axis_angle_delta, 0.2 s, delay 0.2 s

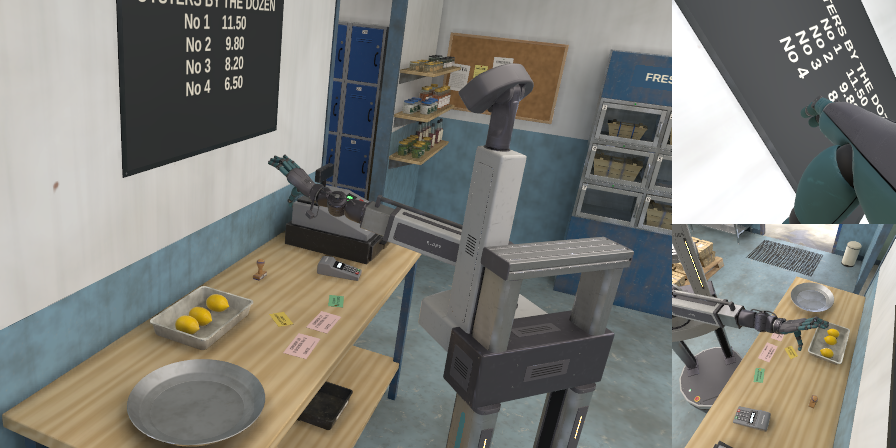R 582 554 1313, 81 46 -37, 14 46 88, 93, tips 15 -37 105, 21 131 99, 4 132 103, -13 132 99, -32 124 77. Camera -1243 1150 1895, 85 -39 -35, -38 -92 9

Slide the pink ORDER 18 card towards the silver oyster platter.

position: -5.2 5.1 -10.0; rotation: -0.81 0.02 0.59 27.0; thumb: 0.0 0.0 0.0; middle: 0.0 0.0 0.0; little: 0.0 0.0 0.0
